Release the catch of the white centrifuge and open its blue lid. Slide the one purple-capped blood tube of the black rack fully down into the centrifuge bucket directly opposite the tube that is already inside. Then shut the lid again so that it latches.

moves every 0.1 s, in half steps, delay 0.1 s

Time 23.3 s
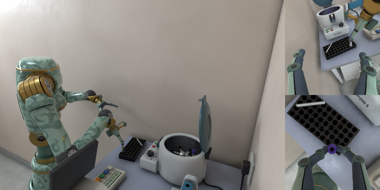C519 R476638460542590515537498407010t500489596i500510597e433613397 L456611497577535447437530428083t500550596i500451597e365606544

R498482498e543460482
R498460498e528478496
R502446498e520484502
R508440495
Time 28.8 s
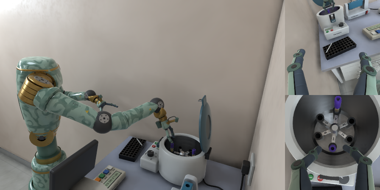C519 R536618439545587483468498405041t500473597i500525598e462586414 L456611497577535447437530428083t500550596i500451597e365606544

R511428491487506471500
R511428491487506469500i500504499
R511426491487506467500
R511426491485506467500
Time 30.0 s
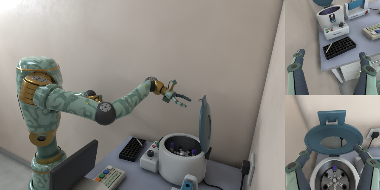C519 R548571433585530456454499411066t500462597i500538597e466575410 L456611497577535447437530428083t500550596i500451597e365606544

R523464486492502481500
R513480491495502488500
hold
R498498498500500500500
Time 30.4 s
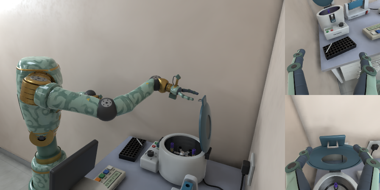C519 R553565430587517453452500412066t500462597i500538597e467572412 L456611497577535447437530428083t500550596i500451597e365606544

R496498498
R498498496
R511502491
R527504482
R532506479
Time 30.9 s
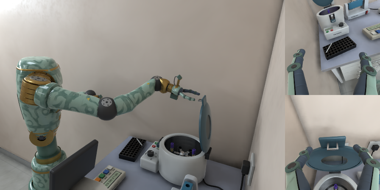C519 R555565429587517453453500412066t500462597i500538597e467572412 L456611497577535447437530428083t500550596i500451597e365606544

R531504481
R517502489
R503500494
hold
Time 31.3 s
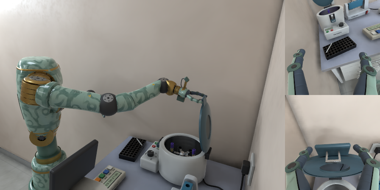C519 R560566426587517453452500412066t500462597i500538597e468569416 L456611497577535447437530428083t500550596i500451597e365606544

Rt500504500i500496500
Rt500512500i500488500
Ri500488500
Ri500495500
Rt500503500i500488499
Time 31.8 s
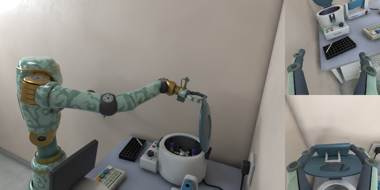C519 R560566426587517453453500412053t500468597i500532597e468569416 L456611497577535447437530428083t500550596i500451597e365606544

Rt500515498i500471493
R496498500t500526494i500459484
R477504512502500502500t500528493i500460484
R452512526504500506500t500531491i500458481e494522476
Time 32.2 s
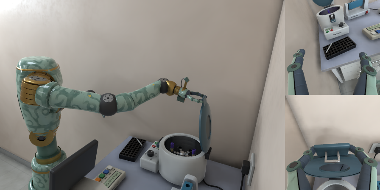C519 R560566426587517453452500412050t500469597i500530596e468569416 L456611497577535447437530428083t500550596i500451597e365606544

R433522536505500510500t500530491e490534475
R425532540505500514500e485546485
R423542541507500513500e484554497
R425550538507500513500e478560506
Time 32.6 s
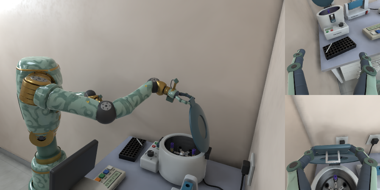C519 R548571433585524454453500412050t500470596i500530596e466576411 L456611497577535447437530428083t500550596i500451597e365606544

R431560536507500513500e473566516
R437566533507500513500e466572527
R442572531509500515500e461572533
R450576526509500515500e459566534
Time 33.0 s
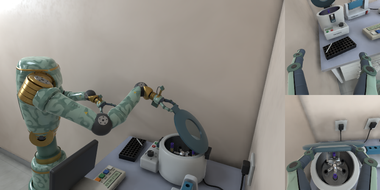C519 R533584441583535456453500412050t500470596i500530596e460590414 L456611497577535447437530428083t500550596i500451597e365606544

R458580522509500517500e458558530
R463584517510500519500
R473578512509500517500
R483566508509500513500t500525494i500462486
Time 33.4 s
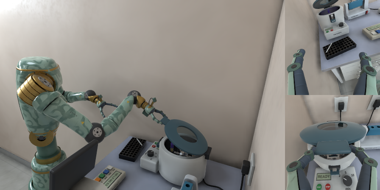C519 R524601446577548459453500412050t500470596i500530596e451603419 L456611497577535447437530428083t500550596i500451597e365606544

R488554505507500511500t500511499i500482498
R492546503505500510500t500499500i500501500
R494528501503500506500t500497500i500502500
R498506498502500502500t500496500i500504500
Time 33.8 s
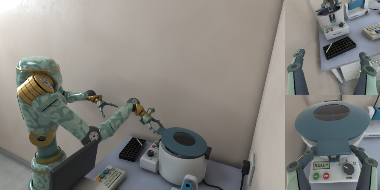C519 R521614447572557461453500412052t500469596i500532597e447607420 L456611497577535447437530428083t500550596i500451597e365606544

R506488496502500504500t500496500
R513480491503500506500t500502500i500498500
R523482484503500506500t500509500i500490500
R530488479502500504500t500503500i500497500
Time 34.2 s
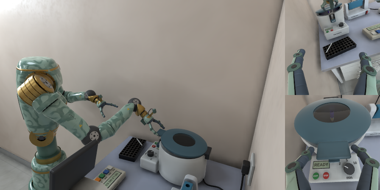C519 R522613447571560462453500412059t500465596i500534597e448606421 L456611497577535447437530428083t500550596i500451597e365606544

R532496479t500508499i500488499
R530508479t500498500i500502500
R521518486t500497500e510490495
R509524493
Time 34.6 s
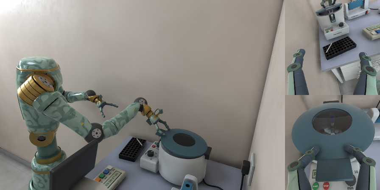C519 R529613443569561462453500412042t500473596i500525596e451602421 L456611497577535447437530428083t500550596i500451597e365606544

R502526496i500503500
R500528496i500503500
R500522496t500499500
hold
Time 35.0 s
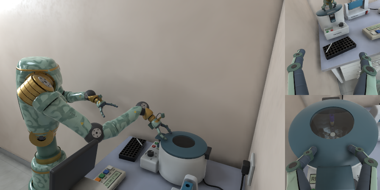C519 R531618442570561462453500412050t500469596i500530596e451603420 L455611497577535447437530428083t500550596i500451597e365606544

Ri500503501
hold
Rt500496501i500506501
R498490496t500488500i500514500
R496466498t500486500i500516500
